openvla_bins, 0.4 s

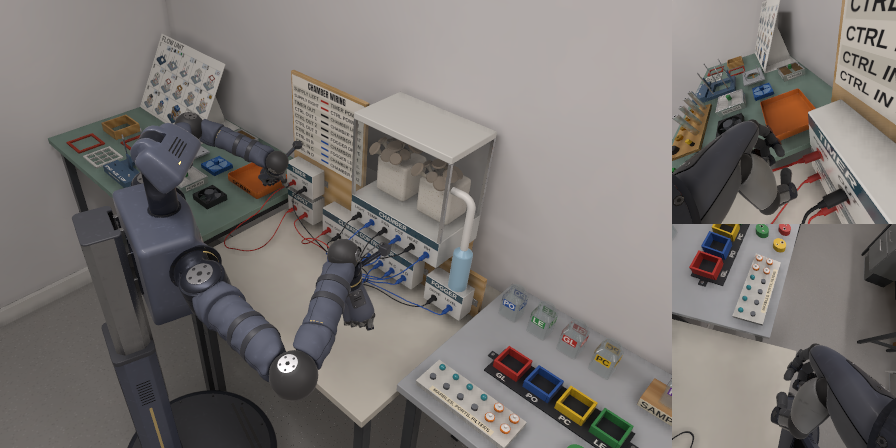R 58 224 1468, -9 36 93, 42 86 -30, 9, tips 17 30 106, 18 64 108, 6 43 74, -10 40 66, -21 39 60. L -194 -142 2075, 29 57 77, 69 43 -58, 9, tips 18 -30 106, 18 -64 108, 7 -44 74, -10 -40 66, -21 -39 60. Base. Camera 2133, 1 -79 -61

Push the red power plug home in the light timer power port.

128 128 128 128 128 128 23 128 128 128 128 128 128 128 128 128 128 128 128 128 128 128 129 128 129 130 127 127 22 128 128 128 128 128 128 128 128 128 128 128 128 128 128 128 128 128 128
